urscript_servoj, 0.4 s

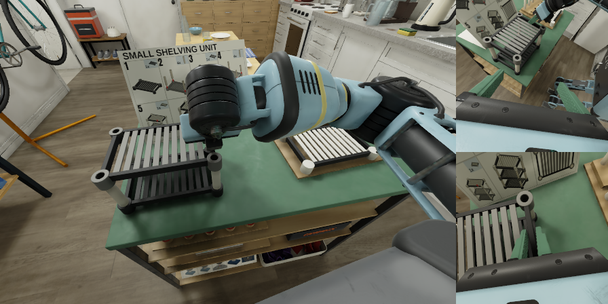R joints 120 26 -80 114 -123 100 88, 545 -78 141, 57 -5 -82, -9 -100 0, 17. L joints 72 62 3 124 -63 94 -17, 399 274 269, 22 -72 -66, -96 -29 -1, 110. Torso joints 335. Base. Head -17 46. Camera 214 -24 436, 66 -20 -72, -29 -96 0
servoj([2.0960, 0.4485, -1.3946, 1.9938, -2.1515, 1.7396, 1.5272]) # right
rq_move(215) # right
servoj([1.2617, 1.0797, 0.0549, 2.1636, -1.1064, 1.6399, -0.2921]) # left
rq_move(0) # left
set_torso([0.335])
set_base([0.000, 0.000, 0.0000])
set_head([-0.2992, 0.8043])

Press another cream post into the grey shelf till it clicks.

servoj([2.1415, 0.4801, -1.3434, 1.9673, -2.0937, 1.7581, 1.4672]) # right
servoj([1.2644, 1.0793, 0.0521, 2.1639, -1.1071, 1.6395, -0.2908]) # left
set_base([0.000, 0.000, -0.0004])
